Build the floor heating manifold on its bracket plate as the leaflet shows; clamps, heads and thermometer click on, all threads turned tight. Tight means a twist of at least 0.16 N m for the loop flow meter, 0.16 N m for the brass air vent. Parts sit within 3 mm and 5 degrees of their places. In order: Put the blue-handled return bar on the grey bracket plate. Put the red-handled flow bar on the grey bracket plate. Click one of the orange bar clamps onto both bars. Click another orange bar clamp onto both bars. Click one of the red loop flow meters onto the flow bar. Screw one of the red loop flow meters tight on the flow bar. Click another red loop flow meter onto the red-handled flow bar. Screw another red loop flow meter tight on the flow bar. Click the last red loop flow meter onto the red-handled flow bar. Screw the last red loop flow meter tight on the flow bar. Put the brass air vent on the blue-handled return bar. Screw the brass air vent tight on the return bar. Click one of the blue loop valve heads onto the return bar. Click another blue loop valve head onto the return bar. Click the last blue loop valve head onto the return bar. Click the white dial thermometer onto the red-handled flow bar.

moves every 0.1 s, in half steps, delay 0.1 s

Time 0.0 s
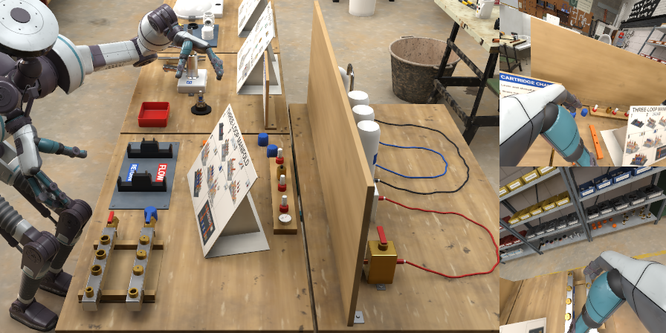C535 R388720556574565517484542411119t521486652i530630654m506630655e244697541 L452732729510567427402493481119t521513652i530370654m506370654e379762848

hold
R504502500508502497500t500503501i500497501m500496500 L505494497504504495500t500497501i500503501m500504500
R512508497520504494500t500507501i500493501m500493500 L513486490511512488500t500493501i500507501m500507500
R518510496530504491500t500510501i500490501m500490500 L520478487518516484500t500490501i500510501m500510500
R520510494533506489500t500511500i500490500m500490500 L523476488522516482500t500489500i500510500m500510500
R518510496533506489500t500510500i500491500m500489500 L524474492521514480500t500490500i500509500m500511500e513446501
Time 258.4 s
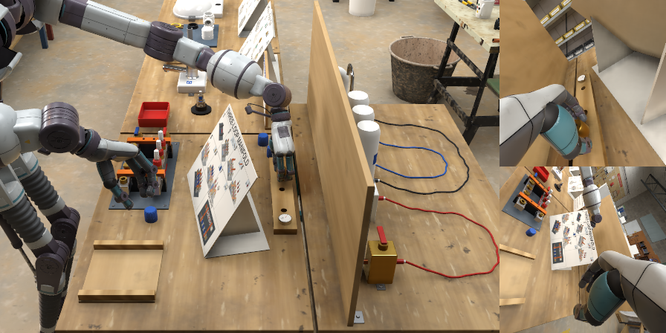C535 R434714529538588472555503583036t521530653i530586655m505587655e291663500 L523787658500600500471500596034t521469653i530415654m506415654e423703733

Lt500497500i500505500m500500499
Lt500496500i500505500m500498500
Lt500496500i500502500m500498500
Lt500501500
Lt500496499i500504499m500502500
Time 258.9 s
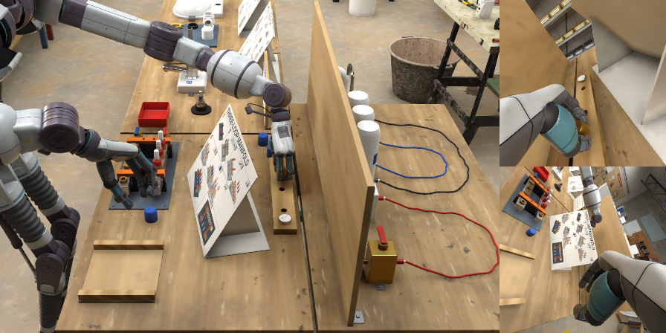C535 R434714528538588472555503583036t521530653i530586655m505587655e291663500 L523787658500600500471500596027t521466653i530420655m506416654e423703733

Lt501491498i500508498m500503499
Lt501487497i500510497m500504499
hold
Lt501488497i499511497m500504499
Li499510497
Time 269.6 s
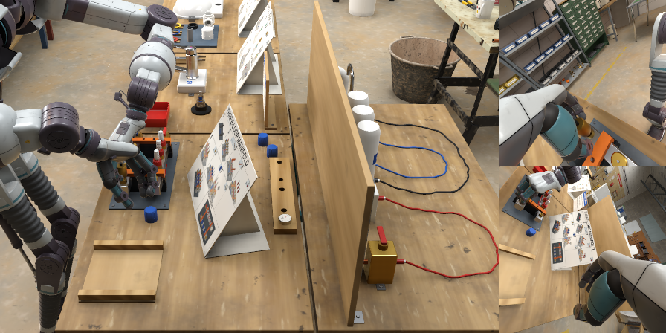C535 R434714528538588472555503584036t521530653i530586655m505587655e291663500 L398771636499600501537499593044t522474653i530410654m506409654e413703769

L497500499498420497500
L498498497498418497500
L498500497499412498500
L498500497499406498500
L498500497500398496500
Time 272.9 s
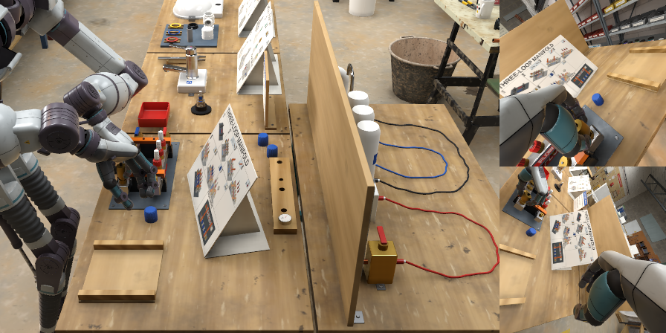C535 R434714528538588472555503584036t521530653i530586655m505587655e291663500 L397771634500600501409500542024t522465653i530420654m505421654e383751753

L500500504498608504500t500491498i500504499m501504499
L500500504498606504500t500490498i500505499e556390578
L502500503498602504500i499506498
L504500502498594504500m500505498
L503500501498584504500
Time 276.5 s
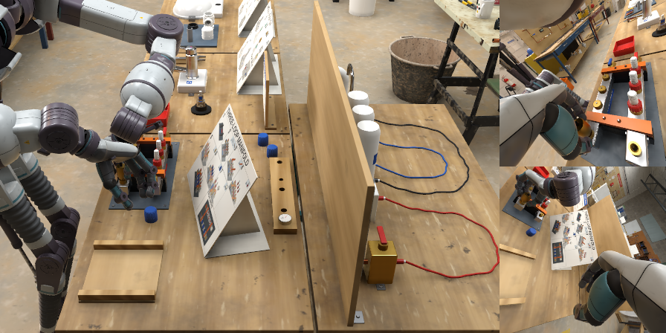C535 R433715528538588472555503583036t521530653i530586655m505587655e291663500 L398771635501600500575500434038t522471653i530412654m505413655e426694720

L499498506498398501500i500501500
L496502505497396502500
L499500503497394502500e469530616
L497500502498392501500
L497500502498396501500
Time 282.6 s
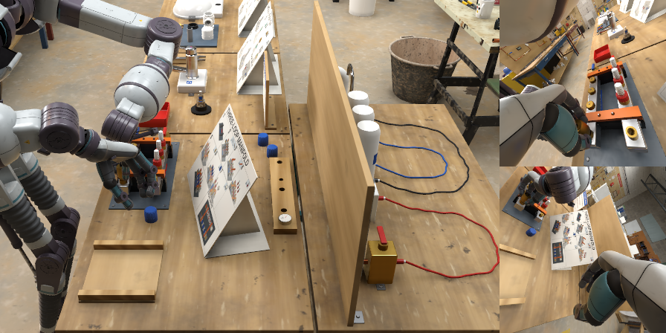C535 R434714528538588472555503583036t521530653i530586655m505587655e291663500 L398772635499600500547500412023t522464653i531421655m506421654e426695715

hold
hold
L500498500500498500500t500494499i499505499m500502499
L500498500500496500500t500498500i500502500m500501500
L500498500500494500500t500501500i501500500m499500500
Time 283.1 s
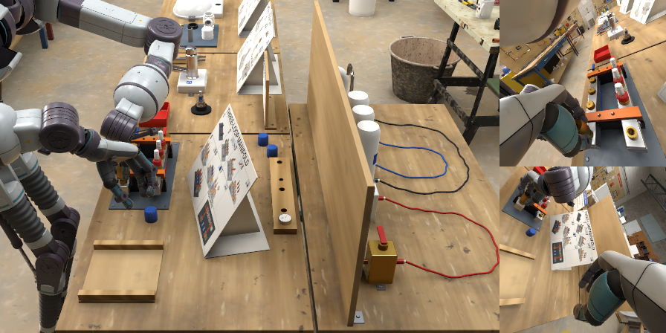C535 R434714529538588472555503583036t521530653i530586655m505587655e291663500 L398772635500600500547500412024t522465653i530420654m506421654e426694715

Li500499500m500499500
L499498498500496500500t500501500
L500500500500488500500t500501500i500499500m501499500e507480503
L501500502500452500500t500503500i500497500m500497500e507482526
L501498502500416500500t500506500i500493500m500493500e499506559
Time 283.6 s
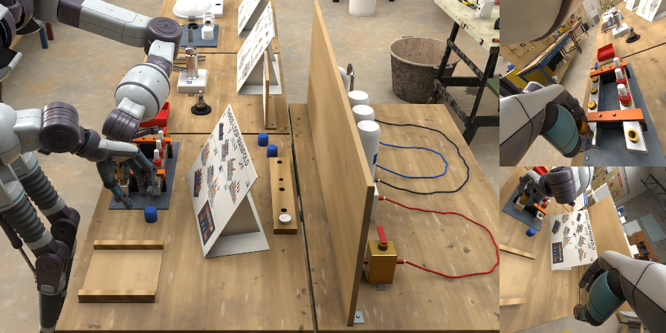C535 R434714529538588472555503583036t521530653i530586655m505587655e291663500 L398771635500600500553500415027t522467653i530419655m506419655e426693715

L500500504498400501500t500507500i499490499m500492500
L499500506498400501500i499494500
L497502507497398502500
L498500504497396502500
L499500503498394501500
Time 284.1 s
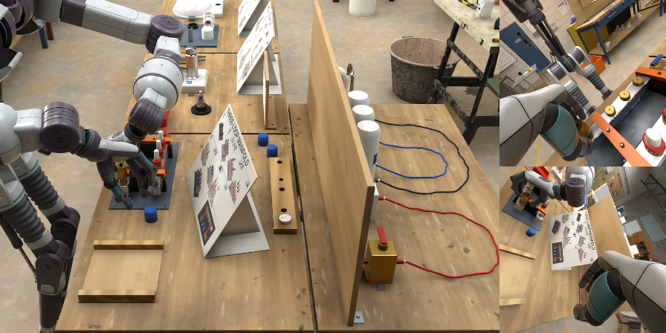C535 R434714529538588472555503584036t521530653i530586655m505587655e291663500 L398771636501600501599499484044t522474653i529409655m506410655e423700735

L497500502498392501500
L497500502497396502500
L497500502496402500500e461516600
L497500502496410500500
L497500499496416500500
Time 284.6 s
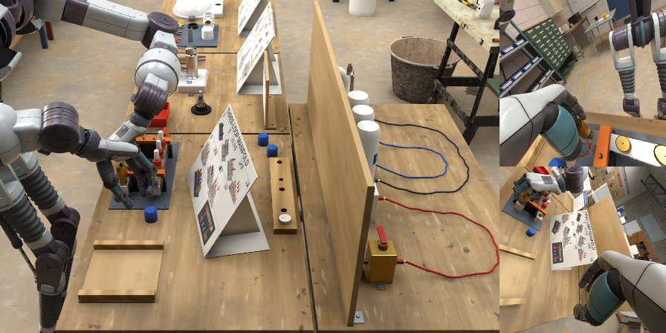C535 R434714529538588472555503584036t521530653i530586655m505587655e291663500 L397771636500600502570499571044t522474653i529409655m506410655e415706762

L497500499497418499500
L497500499497420499500
L496500498496422498500
L496500498498420497500
L497500499499412498500
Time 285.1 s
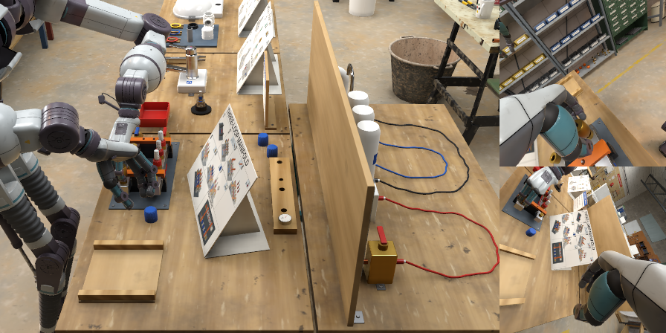C535 R434714529538588472555503584036t521530653i530586655m505587655e291663500 L397771635499600501503499600044t522474653i529409655m506410655e404715775

L499500498499404498500
L501502497501398497500
L501500494502394496500
L501500494502392496500e447600396
L501500497502398496500
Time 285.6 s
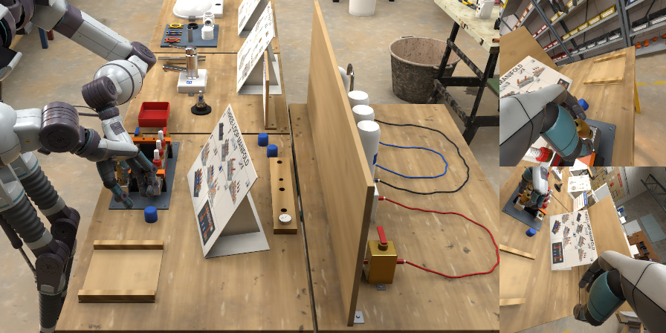C535 R434714529538588472555503584036t521530653i530586655m505587655e291663500 L397771635497600500424498565044t522474653i529409655m506410655e389741765

L499500498504432495500
L497500499504472495500
hold
hold
hold
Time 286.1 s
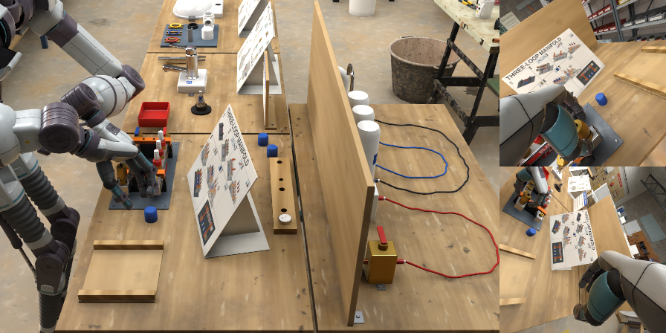C535 R434714528538588472555503583036t521530653i530586655m505587655e291663500 L397771634499600499402500521044t522474653i529409655m506410655e381753750

hold
Lt500496500i500504500m500504500
Lt500494500i500506500m500506500
Li500506500
Lt499496500i500506500m500506500
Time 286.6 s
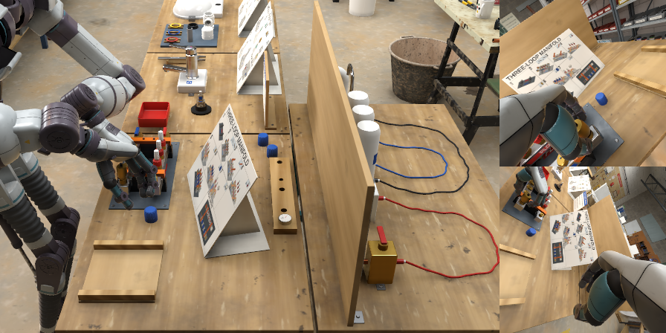C535 R434714528538588472555503583036t521530653i530586655m505587655e291663500 L397771634500600500402500521037t522471653i529413655m506413655e381753749

Lt499496500i500506500m500506500
Li500506500m500506500
Lt500496500i500501499m500501499
Lt501500500i500503499m500502499
Lt501496499i500505499m500503499
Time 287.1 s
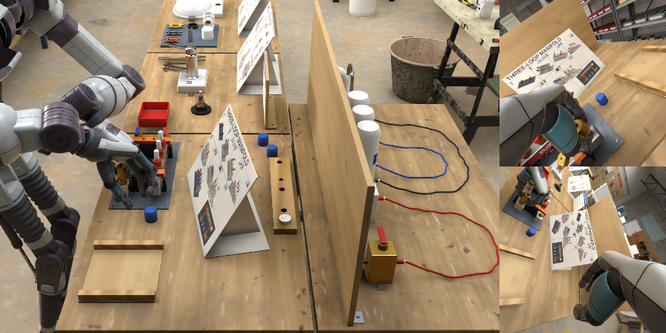C535 R434714528538588472555503583036t521530653i530586655m505587655e291663500 L397771634500600500402500521026t521466653i529419655m506420655e381753749

Lt501492498i500509498m500505499
Lt501489497i500510497
hold
L498500501500520500500t500489497i500509498m500505498e515484524
L498500501500562500500
L498500504500596500500e549418604
L499498506498608501500
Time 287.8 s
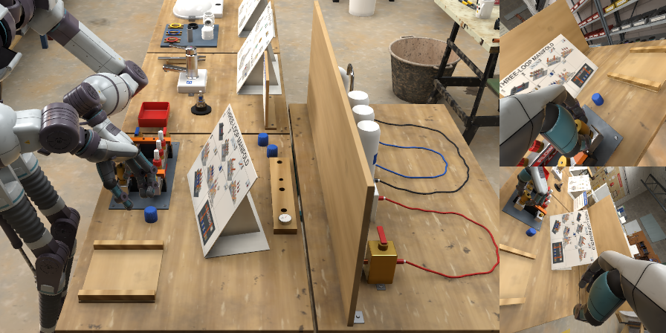C535 R434714528538588472555503583036t521530653i530586655m505587655e291663500 L397771634500600501408500540023t521465653i530421655m505421654e385749756

L499500506498608504500e554392591
L500498504498602504500
L500498504498598504500
L502498503498590504500
L503498505498584504500
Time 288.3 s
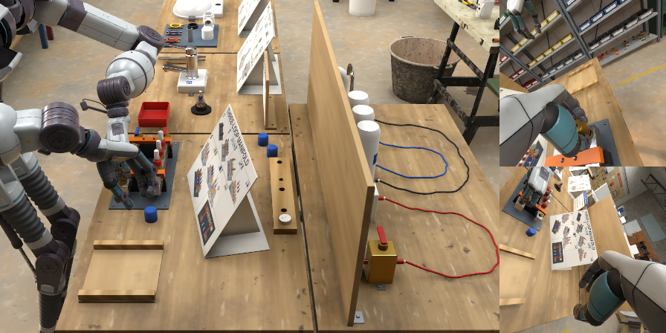C535 R434714528538588472555503583036t521530653i530586655m505587655e291663500 L396772635501600501480499598023t521464653i530421655m505421655e400722774

L503498505499580503500
L504498502499578503500
L503498501500578504500
L504498500502582503500
L504498500501590502500
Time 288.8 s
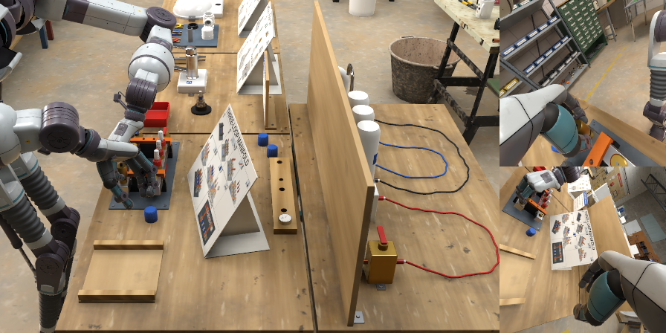C535 R434714529538588471555503583036t521530653i530586655m505587655e291663500 L397772636500600500552500586023t521465653i530421655m505421654e413704769

L504498500500596500500
L503498498502604499500e538480394
L505498497503608501500
L504498495504610500500e531470377
L501498494503610498500
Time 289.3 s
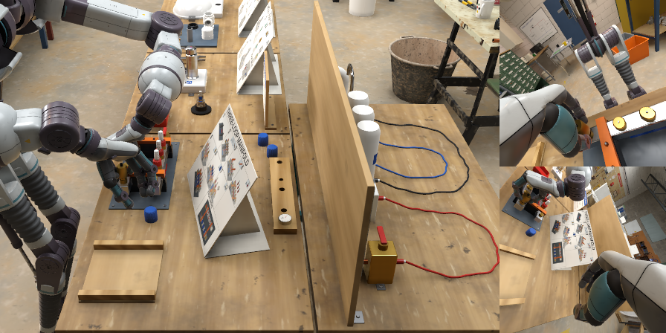C535 R434714529538588471555503583036t521530653i530586655m505587655e291663500 L398772636500600498599500513023t522465653i530421655m505421654e422701745

L501498494503610498500e522462385
L501498494503610498500
L500498493503610498500
L500498493502590499500e496498434
L500498496502548499500
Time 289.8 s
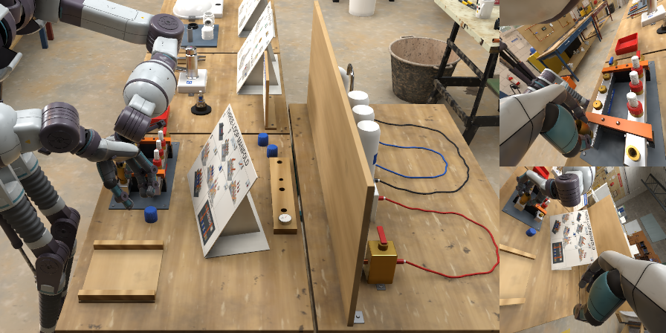C535 R434714529538588472555503583036t521530653i530586655m505587655e291663500 L398772636499600499564500423023t522465653i530421655m505422654e426693718

hold
hold
L501498497
hold
Lt500491498i499507498m501504499
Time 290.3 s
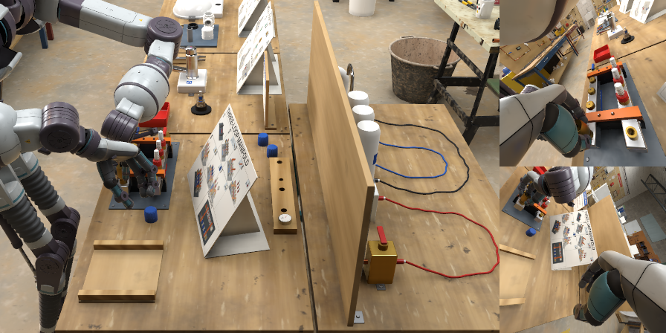C535 R434714529538588472555503583036t521530653i530586655m505587655e291663500 L398772635499600500547500412023t522465653i530421655m505421654e426694715

L499498498500498500500t500497499i500503499m500501499
L499498498500496500500t500501500i500499500m499500500
L500498500500496500500m500499500
L500498500499494498500t500501500i500499500
L499500498499494498500t500501500m501499500
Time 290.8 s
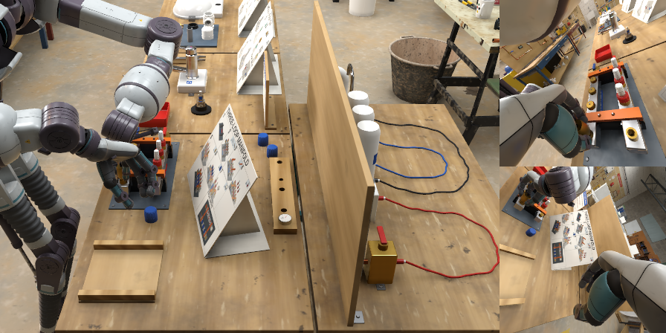C535 R434714529538588472555503583036t521530653i530586655m505587655e291663500 L398772635499600500549500413026t522466653i530420655m505420655e426694715

L500500500500490500500t500503500i500498500m500498500e504484500
L500500500501458502500t500506500i500492499m500492499e507482519
L501500502500420500500t500509500i499489499m500490499
L500502504498402501500t500506501i499492500m500493500e494528584
L501500506498400501500t500502500i500497500e483546598
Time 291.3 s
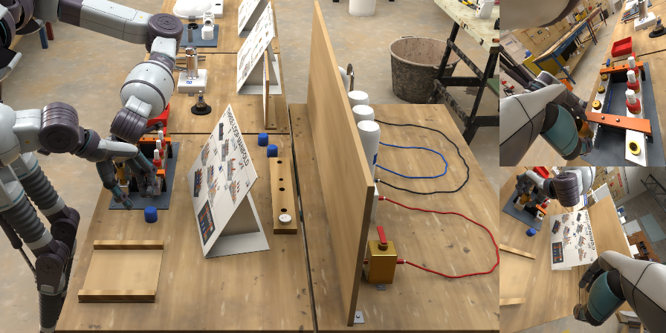C535 R434714528538588472555503583036t521530653i530586655m505587655e291663500 L398772635501600501574500432039t522472653i530412654m506412654e426693720

L499498506498398501500i500501500
L496502505497394502500
L499500503497392502500e470530618
L497500502497392502500
L497500502498398501500
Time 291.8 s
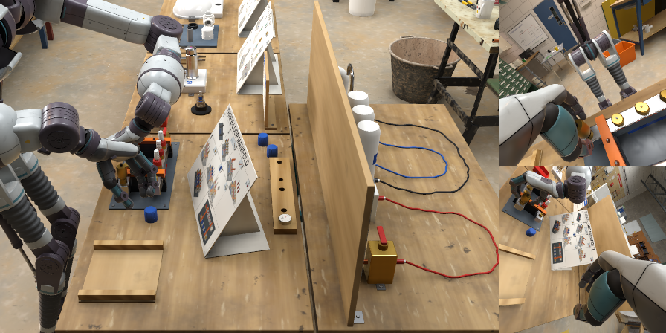C535 R434714529538588472555503584036t521530653i530586655m505587655e291663500 L398772636500600501598499521044t522474653i530410654m506410655e420703746

L497500502496402500500
L498498501496408500500
L496500500496414500500
L497500499497420499500
L497500499497422499500
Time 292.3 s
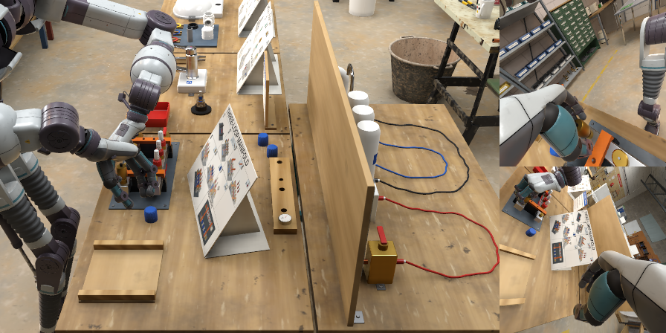C535 R434714529539588472555503584036t521530653i530586655m505587655e291663500 L397771636499600501546499589044t522474653i530410654m506410655e411708769

L497500499497420499500
L496500498498418497500
L497502499498414497500
L499500498499406498500
L500502496501400497500
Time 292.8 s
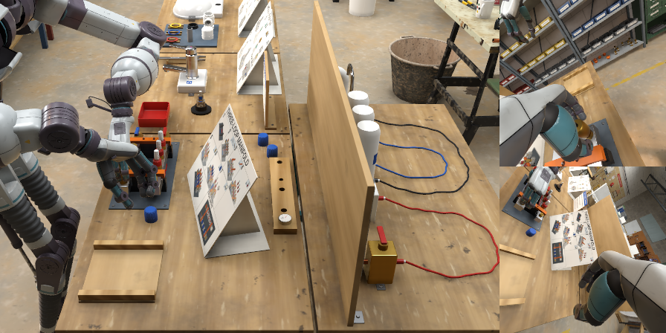C535 R434714529538588472555503584036t521530653i530586655m505587655e291663500 L397771635499600500473499596044t522474653i530410654m506410655e399724775

L501500494502394496500e446604421
L502500496502392496500
L501500497502394496500e452590386
L499500498502428496500
L497498499504470495500
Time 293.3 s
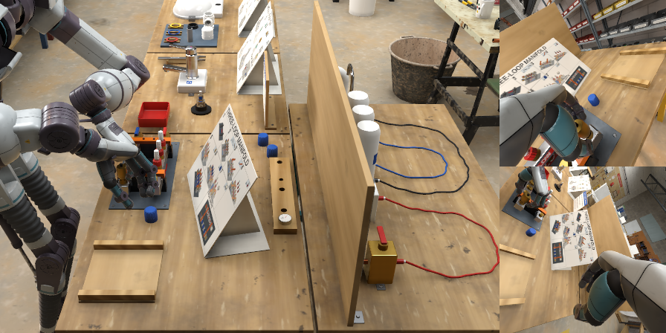C535 R434714529538588472555503583036t521530653i530586655m505587655e291663500 L397772634497600498406498534044t522474653i530410654m506410655e384750755

hold
hold
hold
hold
Lt500498500i500502500m500503500
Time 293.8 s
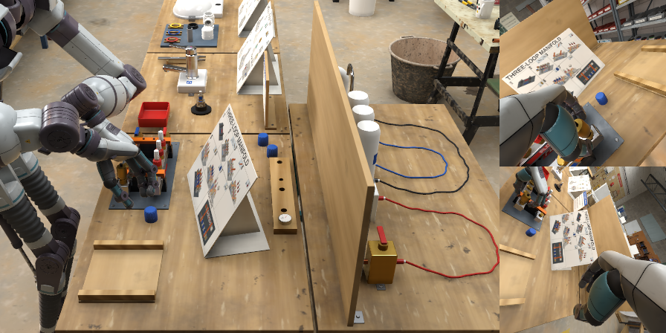C535 R434714529538588472555503583036t521530653i530586655m505587655e291663500 L397771634500600500402500521044t522474653i530410654m506410655e382753750

Lt500496500i500504500m500505500
Li500504500m500505500
Lt499497500i500504500m500505500
Lt499497500i500504500m500505500
Li500504500m500505500
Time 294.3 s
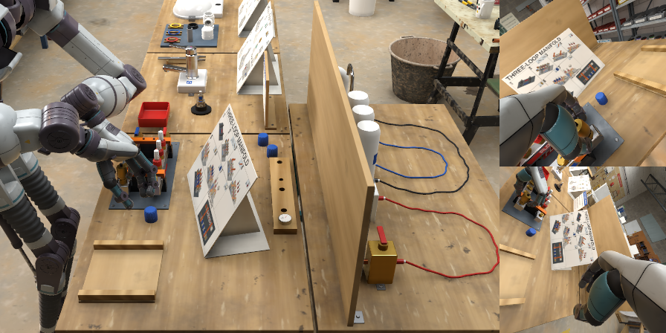C535 R434714529538588472555503584036t521530653i530586655m505587655e291663500 L397771634500600500402500521035t522470653i530414654m506415655e382753750

Lt500497500i500504500m500505500
Lt500497500i500499500m500506500
Lt500496500i500499500m500500499
Lt500496500m500499499
Lt500501500m500502499
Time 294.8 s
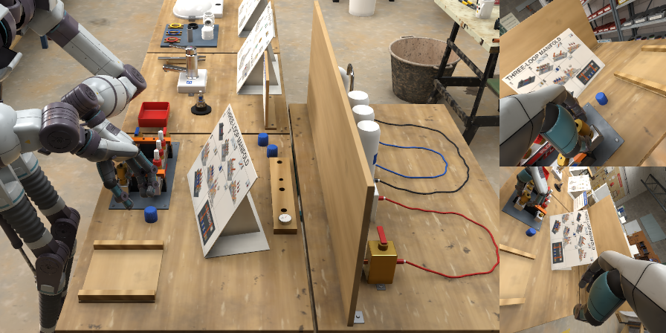C535 R434714529538588472555503583036t521530653i530586655m505587655e291663500 L397771634500600500402500521027t521466653i530417655m505420655e382753750

Lt501495499i500505499m500506499
Lt501488497i500510498m501508498
Lt501487497i500509498
Lt501485496i500509498m501507498
L499500498t502482495i499510497m500508497
hold
Lt502480494i499512497m500510497
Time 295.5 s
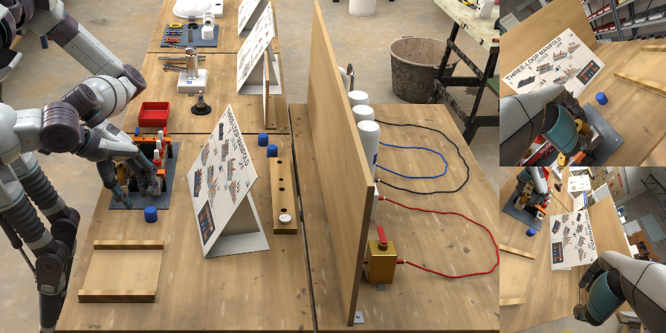C535 R434714529538588472555503583036t521530653i530586655m505587655e291663500 L397771634500600500402500521023t521464653i530419654m506421655e382753750

hold
L500500500500516500500t502481495i500511497m501509497
L498500501500556500500t502478493i500513496m501510496e526454568
L499500503500592500500
L500500504498608501500e552402609
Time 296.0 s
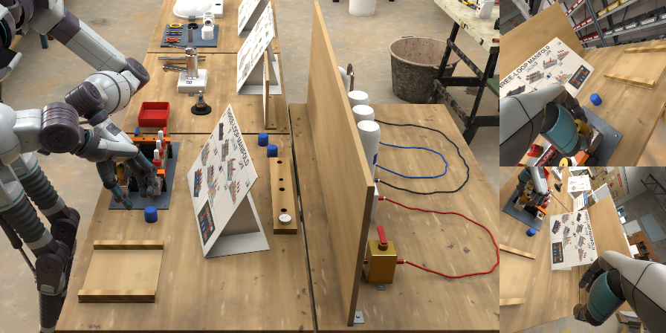C535 R434714528539588472555503584036t521530653i530586655m505587655e291663500 L397771634501600501412500547022t522463653i530420654m505422655e385749755

L500500504498608504500t502475492i499514496m501510496
L500500504498604504500t502473491i499516495m501512496e558390570
L502500503498598504500
L502498503498588504500m501512495
L504498502498580504500t501473491
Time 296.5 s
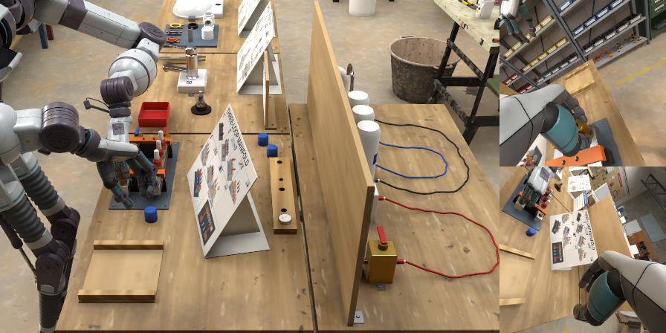C535 R434714528538588472555503583036t521530653i530586655m505587655e291663500 L397772635501600501487499599021t523463653i530420654m505422655e400722775

L504498502498578504500
L504498502499578503500
L503498501501578502500
L503500501502582503500
L504498500502588503500
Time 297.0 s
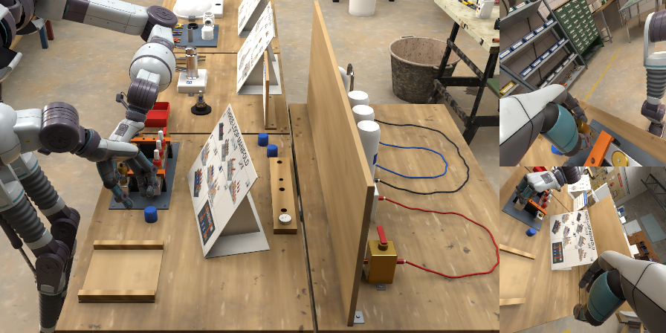C535 R434714529538588471555503583036t521530653i530586655m505587655e291663500 L397772636501600499556500583021t523463653i530420654m505422655e413704769

L503498498501594502500
L503500498502602499500
L502498496502598499500t499474491e534480392
L502498496503574501500
L501498497503550501500
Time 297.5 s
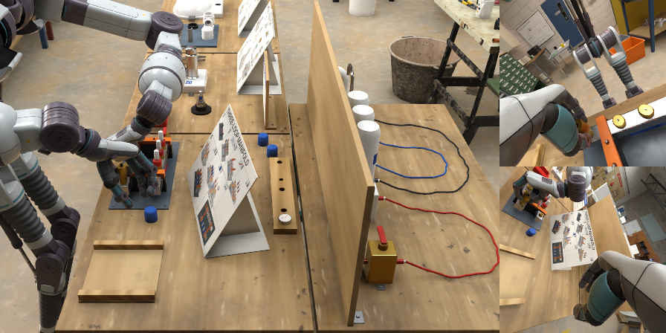C535 R434714529538588471555503583036t521530653i530586655m505587655e291663500 L398772636500600498599500513021t523463653i530420654m505422655e421701747

L500498500504538500500
L501498497502536499500
L501498497502536499500e508484457
L501498497502536499500t498481494i500511496m501509496
L501498497502536499500t498480494i500512496m501510496
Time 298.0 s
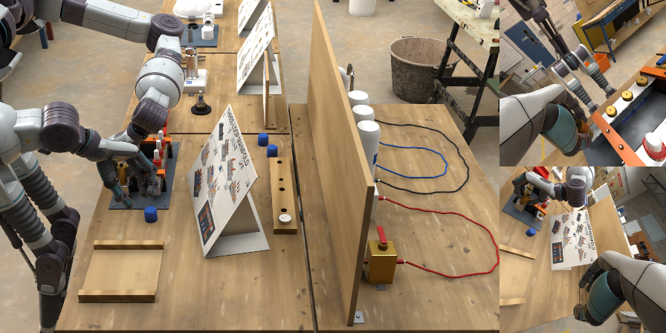C535 R434714529538588472555503583036t521530653i530586655m505587655e291663500 L398772635499600499597501477021t522463653i530420654m505422655e424698735

L499498498502536499500
L499498498502536499500t498477492i499514495m501511495
L499498498500538500500t498474491i499516495m502512495e507482462
L501498497500538500500
L501498497502534499500
